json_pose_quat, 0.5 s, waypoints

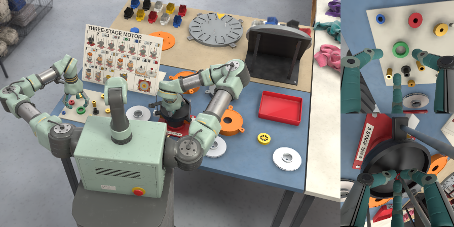R 464 -113 929, 43 -5 -90, 89 -14 44, 14, tips 0 -11 145, 11 9 145, -17 11 148. L 488 361 878, 0 0 -100, 96 28 0, 61, tips 0 39 146, 33 -19 147, -33 -19 147. Base. Camera -742 -261 2211, 67 9 -74, 13 -99 0
{"right": {"position": [0.464, -0.113, 0.929], "rotation": [0.166, 0.739, 0.635, 0.150], "gripper": 0.014, "thumb": [0.000, -0.011, 0.145], "index": [0.011, 0.009, 0.145], "middle": [-0.017, 0.011, 0.148]}, "left": {"position": [0.488, 0.361, 0.878], "rotation": [0.000, 0.600, 0.800, -0.002], "gripper": 0.061, "thumb": [0.000, 0.039, 0.146], "index": [0.033, -0.019, 0.147], "middle": [-0.033, -0.019, 0.147]}, "base": [0.000, 0.000, 0.000]}

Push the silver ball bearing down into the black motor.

{"right": {"position": [0.465, -0.116, 0.942], "rotation": [0.158, 0.741, 0.638, 0.136], "gripper": 0.012, "thumb": [0.000, -0.019, 0.148], "index": [0.016, 0.005, 0.149], "middle": [-0.006, 0.001, 0.144]}, "left": {"position": [0.491, 0.360, 0.876], "rotation": [-0.001, 0.600, 0.800, -0.002], "gripper": 0.062, "thumb": [0.000, 0.040, 0.146], "index": [0.034, -0.019, 0.147], "middle": [-0.034, -0.019, 0.147]}}
